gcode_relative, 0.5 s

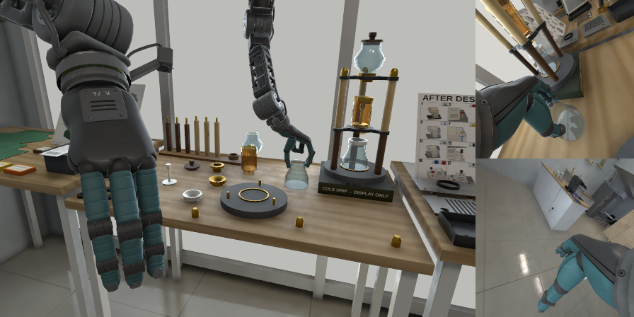R 592 -263 988, 0 0 -100, 100 0 0, 96, tips 15 -12 123, 21 106 124, 4 106 125, -13 107 122. L 126 315 821, 0 2 -100, -26 -97 -2, 47, tips 15 -15 124, 24 -77 126, 6 -78 125, -10 -40 63. Base. Camera 859 -290 1146, -84 44 -32, 46 89 1

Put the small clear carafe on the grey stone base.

T2 G91 G1 X37.0 Y-66.8 Z39.5 A-0.1 B-0.2 C-17.0 S32.2
T2 M100 (middle) -0.4 1.2 -0.4
T2 M100 (ring) 0.0 -0.5 -3.2
